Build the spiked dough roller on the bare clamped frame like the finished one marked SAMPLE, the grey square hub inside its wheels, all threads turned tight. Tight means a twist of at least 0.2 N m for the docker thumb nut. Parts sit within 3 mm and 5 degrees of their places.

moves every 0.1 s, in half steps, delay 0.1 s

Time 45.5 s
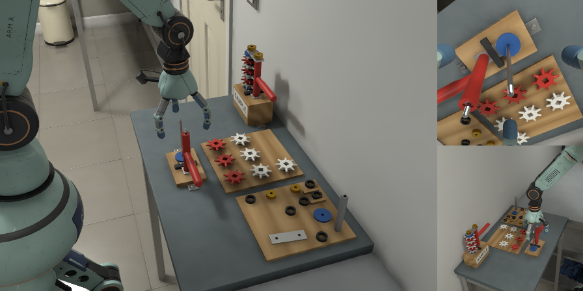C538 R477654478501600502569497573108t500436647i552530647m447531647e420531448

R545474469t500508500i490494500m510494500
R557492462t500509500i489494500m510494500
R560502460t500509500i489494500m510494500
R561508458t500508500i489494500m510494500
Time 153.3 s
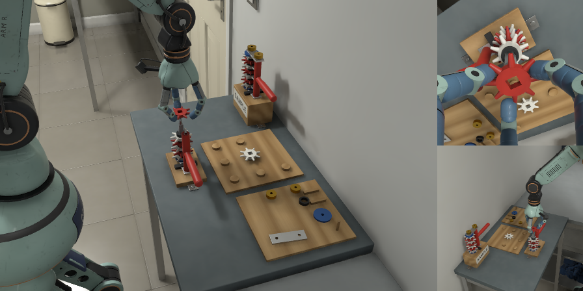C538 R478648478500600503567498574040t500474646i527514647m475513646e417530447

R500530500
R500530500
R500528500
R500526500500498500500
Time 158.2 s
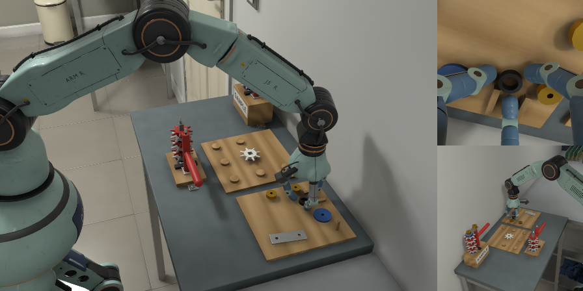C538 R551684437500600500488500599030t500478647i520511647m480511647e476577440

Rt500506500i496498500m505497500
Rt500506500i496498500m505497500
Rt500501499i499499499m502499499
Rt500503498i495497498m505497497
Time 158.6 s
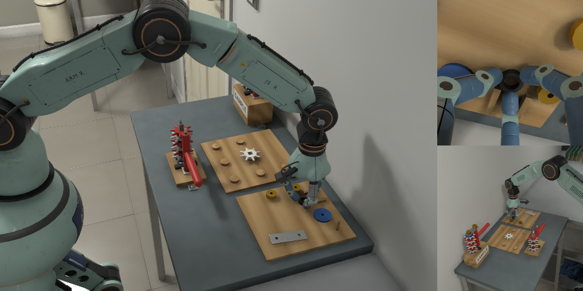C538 R551684437501600500488500599021t500483648i517510647m484509648e476577440

hold
hold
Ri496498498
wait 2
R497482501
R492460505500502500500
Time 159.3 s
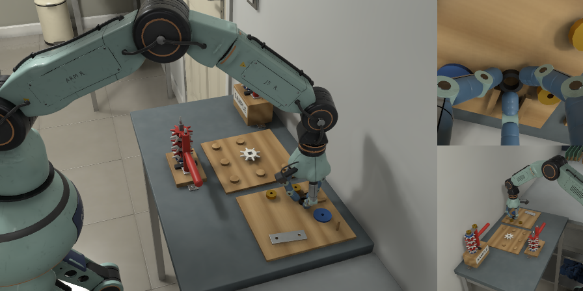C538 R551684437501600500488500599021t500483647i517510646m484509647e476577440

R474442515500510500500
R454436525500518500500
R436442535500520500500
R421456543499522502500
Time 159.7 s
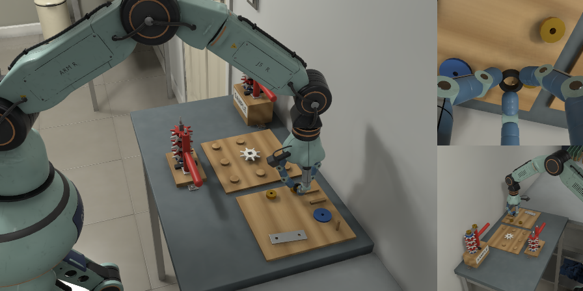C538 R546673440501600500495500600021t500482647i517510646m484509647e470567441

R416464544499522502500
R415464546502522501500
R415464546502522501500
R415464546501522503500
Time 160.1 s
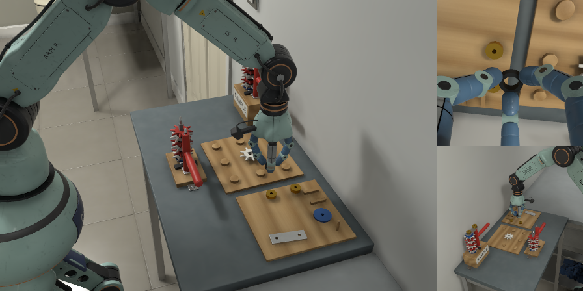C538 R528664450502600499512500599021t500482647i517510646m484509647e456552445

R414464547501524503500
R416466547499524502500
R415466546499522502500
R415464546502522501500
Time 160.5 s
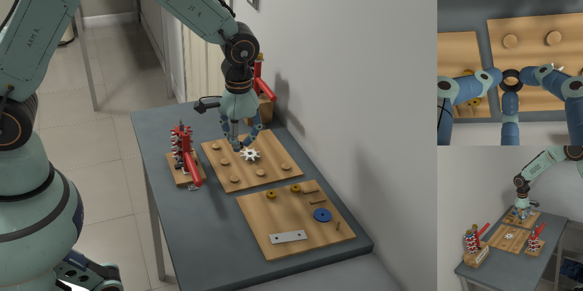C538 R510657460502600499529501596021t500482647i517510646m484509647e441541448

R415464546502522501500
R415464546501522503500
R418468545501522503500
R421474543501520503500
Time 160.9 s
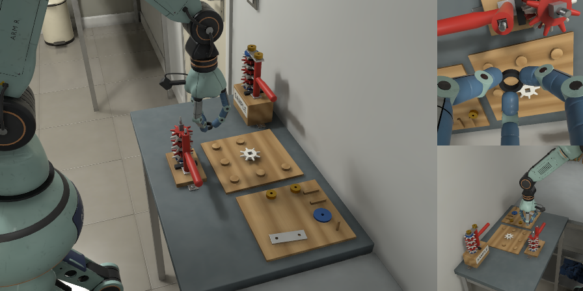C538 R491649470502600498544500590021t500482647i517510646m484509647e426533448

R436490535501514503500
R455504526502510501500
R477506514
hold
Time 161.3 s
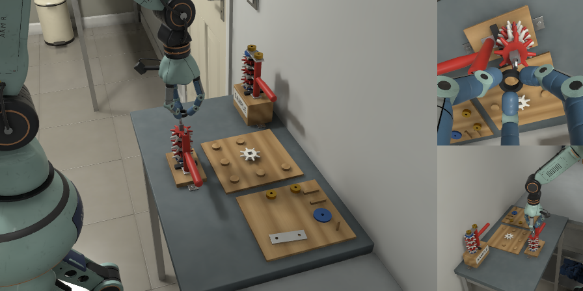C538 R478646478502600498554500584021t500482647i517510646m484509647e416530447

hold
hold
R500510500
R499522502499500502500
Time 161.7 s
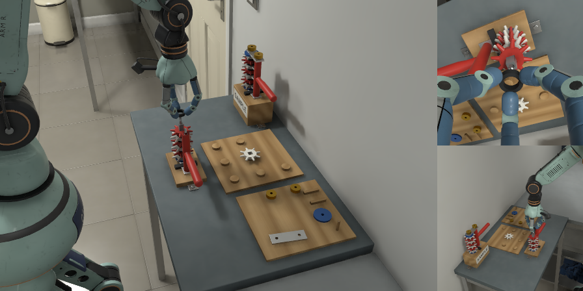C538 R477647478501600499555500584021t500482647i517510646m484509647e416530447

R500530500
R502530501
R500526500
R498524499
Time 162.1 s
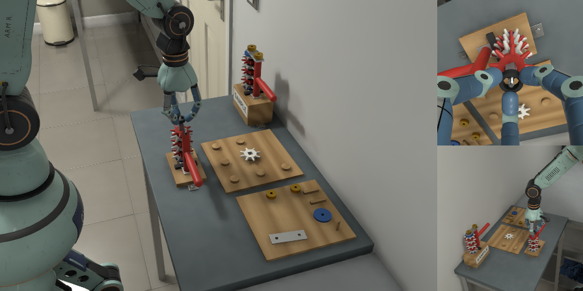C538 R477652478501600498555501584021t500482647i517510646m484509647e420531449

R498524499
R500524500t500503499i497498499m503498499
R500516500t500501500i499499500m501499500
R500506500t500499500i501501500m499501500
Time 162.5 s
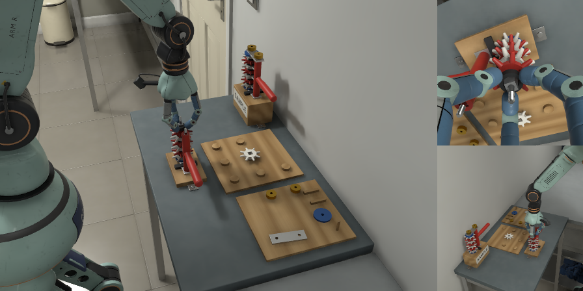C538 R476658478501600498555501584021t500482647i517510646m484509647e423533450

Rt500497500i503502500m497502500
Rt500496500
Rm497501500
Rt500498500
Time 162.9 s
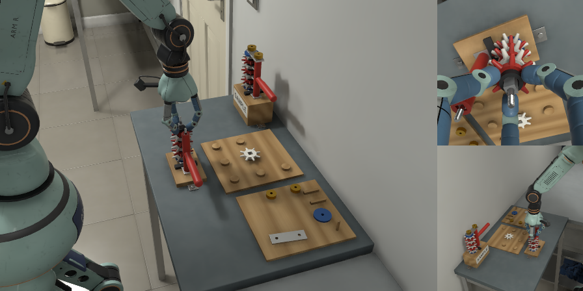C538 R476658478501600498555501584027t500479647i519511647m482511647e424533451

hold
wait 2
R500472500t500489500i509505500m490506500
R507452500t500486500i512507500m488507500
R538470503i510506500
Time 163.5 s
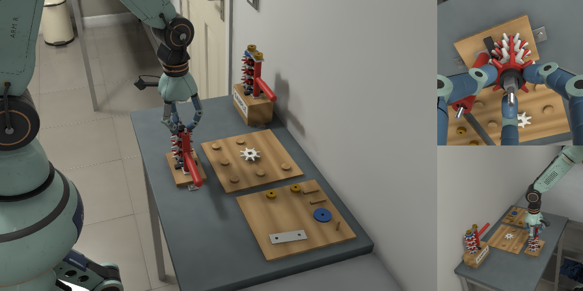C538 R477656478501600498555501584035t500475647i522512647m478512647e422532450

R575506504
R596530508502500501500
R603540508502500501500
R600542506
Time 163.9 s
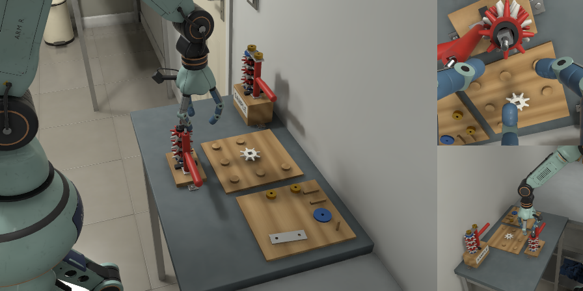C538 R490655479500600499555501584057t500464647i532518647m469518647e430536452

R597546507
R595552507501502498500
R583556507
R559558504501500498500
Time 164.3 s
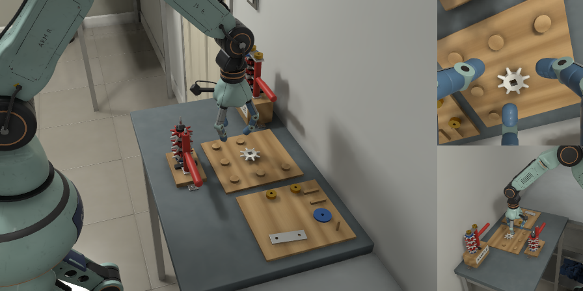C538 R511665480499600499555501583057t500464647i532518647m468518647e449548457

R534552502
R513532501
hold
hold
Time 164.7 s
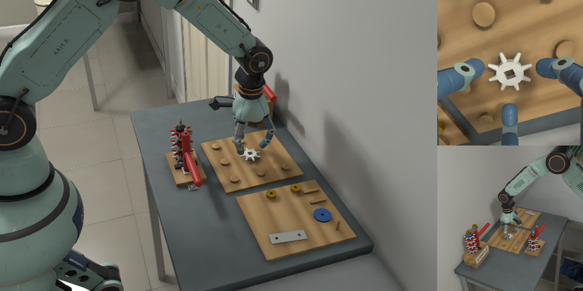C538 R520675481499600500555501583057t500464647i532518647m468518647e458557460

hold
R502518501
R503534499
R503538499
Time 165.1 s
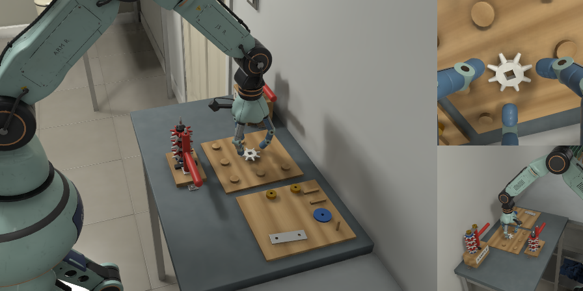C538 R520676481500600500555500583057t500464647i532518647m468518647e458557460

R500532500
R498520499
hold
hold
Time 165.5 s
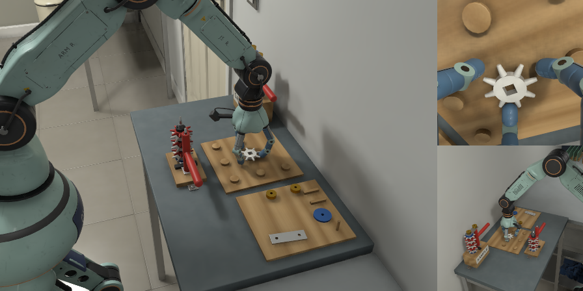C538 R520683481499600500555500583057t500464647i532518647m468518647e461561461

Rt500506500i495497500m505497500
hold
Rt500506500m505497500
Rt500506500i495497500m505497500
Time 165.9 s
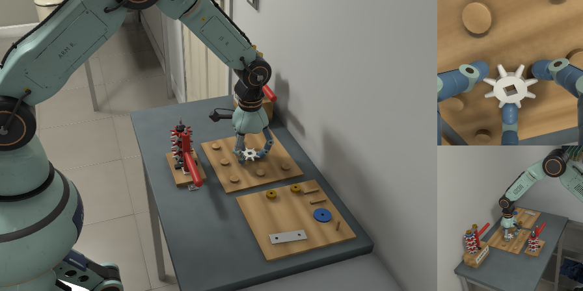C538 R520683481500600500555500583048t500469647i528516647m472516647e461561461

Rt500501500m501500500
Ri495497500
Ri495497500
Ri495497500m501499499
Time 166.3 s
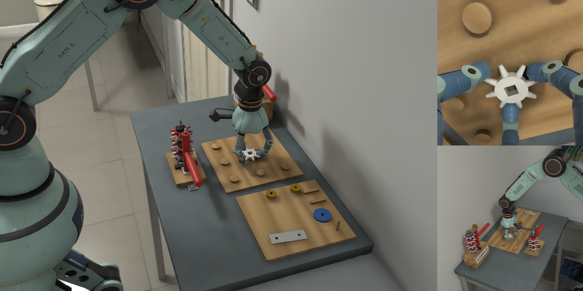C538 R520683481500600500555500583043t500470647i523513647m473516648e461561461

Ri495497500
Ri495497499
Ri494497499
Ri494498499
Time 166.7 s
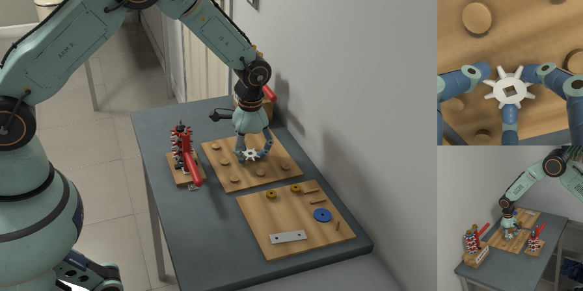C538 R520683481500600500555500583040t500470647i519510647m472516647e461561461

Rt500502499i498500499
Rt500505498i495498497m506497498
Ri495499498
Ri495499498
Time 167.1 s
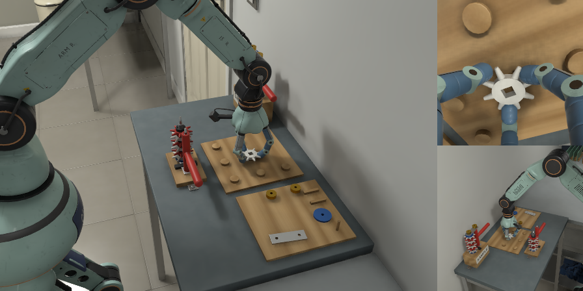C538 R520683481500600500555500583036t500473646i518508646m472515647e461561461

Rt500501500
hold
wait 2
R500480500
R496456500500502500500
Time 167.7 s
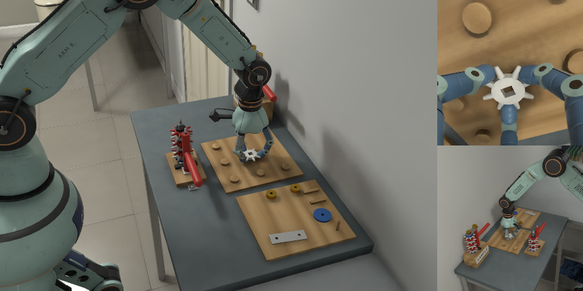C538 R520683481500600500555500583035t500475645i518508646m472515646e461561461

R484434499
R469424500500502500500
R451424500
R431430497
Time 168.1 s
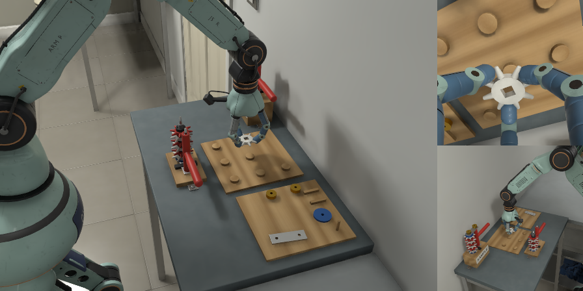C538 R516668481500600500557500582035t500475645i517508646m472515646e454553459

R421442495499502502500
R413450495501504503500
R411452496
R412454494
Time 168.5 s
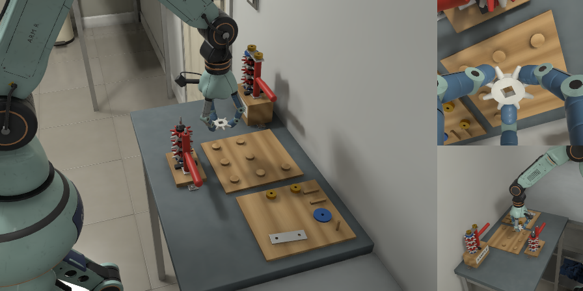C538 R498656480500600501558499581035t500475645i517508646m472515646e438540454

R413458495499502502500
R417464497
R431480497
R450496497501502503500
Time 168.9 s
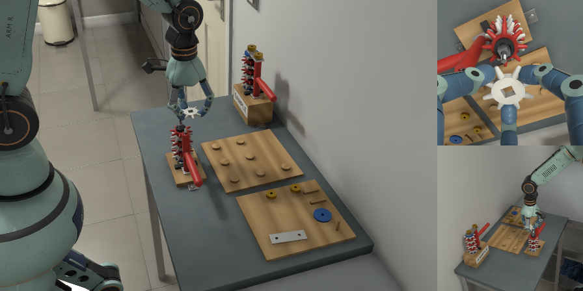C538 R480647479501600500559500581035t500475645i518508646m472515646e421532449

R472502499
hold
hold
hold
